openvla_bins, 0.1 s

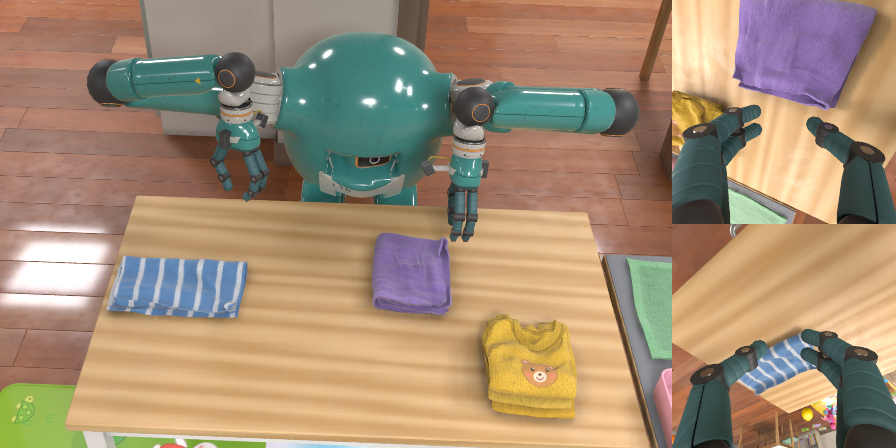R -187 -71 1648, -3 85 52, 85 29 -44, 37, tips 0 -28 146, 12 27 147, -12 26 147. L 229 3 1617, -8 90 42, -8 -42 90, 50, tips 0 34 145, 12 -33 146, -12 -33 147. Base. Camera 1993, 2 -73 -68

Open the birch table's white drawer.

128 128 128 128 128 128 76 128 128 128 128 128 128 128 128 128 128 127 129 126 129 129 101 128 128 128 128 128 128 128 128 128 128 128 128
